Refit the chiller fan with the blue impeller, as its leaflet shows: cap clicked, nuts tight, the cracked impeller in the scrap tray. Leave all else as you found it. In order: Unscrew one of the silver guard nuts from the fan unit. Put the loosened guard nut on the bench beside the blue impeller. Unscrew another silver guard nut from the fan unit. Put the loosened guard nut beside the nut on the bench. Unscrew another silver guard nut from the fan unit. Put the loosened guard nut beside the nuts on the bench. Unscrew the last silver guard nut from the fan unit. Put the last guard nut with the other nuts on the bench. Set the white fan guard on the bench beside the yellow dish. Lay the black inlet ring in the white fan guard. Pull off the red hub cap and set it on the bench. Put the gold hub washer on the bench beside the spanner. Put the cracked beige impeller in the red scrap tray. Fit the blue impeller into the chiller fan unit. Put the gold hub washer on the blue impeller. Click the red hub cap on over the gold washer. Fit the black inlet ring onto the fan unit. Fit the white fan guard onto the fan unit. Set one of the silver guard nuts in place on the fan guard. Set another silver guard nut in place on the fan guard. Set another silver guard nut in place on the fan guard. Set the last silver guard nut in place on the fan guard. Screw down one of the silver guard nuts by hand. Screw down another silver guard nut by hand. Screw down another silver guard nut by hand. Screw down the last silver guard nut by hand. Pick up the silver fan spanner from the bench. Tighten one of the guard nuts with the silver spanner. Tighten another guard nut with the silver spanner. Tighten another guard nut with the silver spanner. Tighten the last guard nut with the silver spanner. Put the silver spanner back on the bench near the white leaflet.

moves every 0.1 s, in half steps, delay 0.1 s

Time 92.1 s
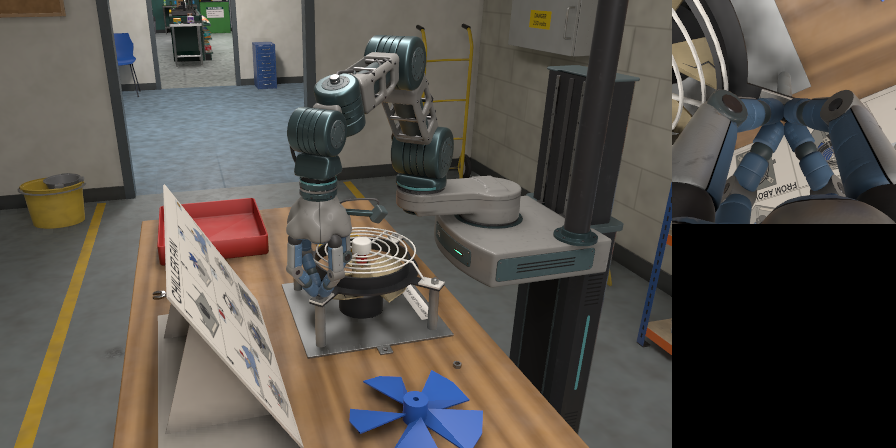C522 R490621471500600501407500463006t500487658i512500657m500513658r487500657e525538531

R500500500499612501500
R500500500499612499500
R500500500499614499500
R499498501500614500500
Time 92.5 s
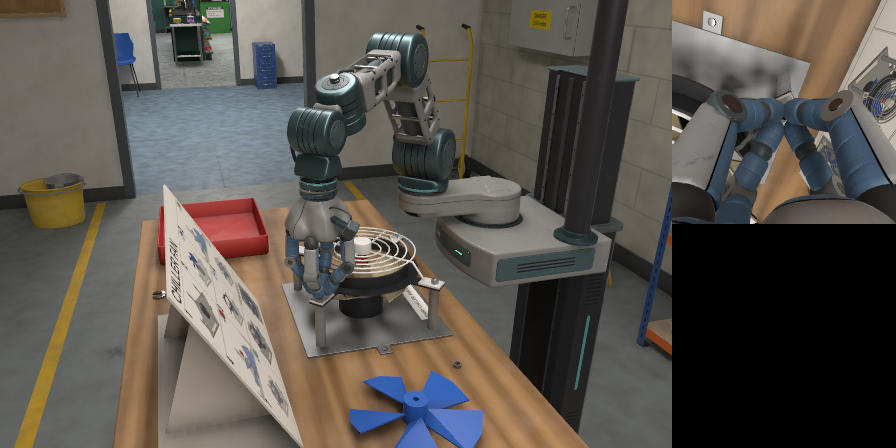C522 R490621471500600500410500544006t500487658i512500657m500513658r487500657e526536531

R501498501500612500500
R501500499500612500500e503498497
R500500500500612500500
R499500501500614500500
